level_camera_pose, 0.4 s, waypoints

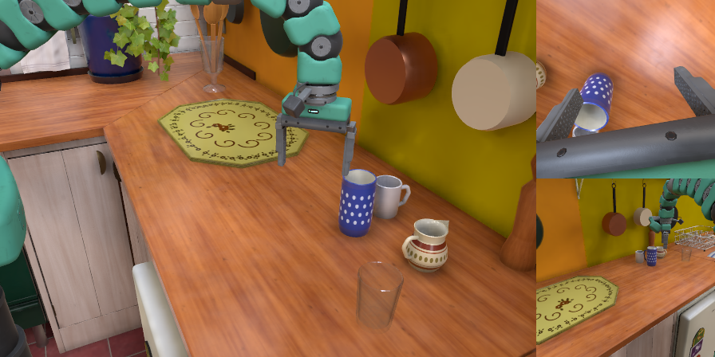R 82 356 715, 0 100 0, -95 0 31, 107. Camera 528, 0 48 88, 100 0 0
R521589429500600500405500531107

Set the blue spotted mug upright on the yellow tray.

R538592432518594529414500552107
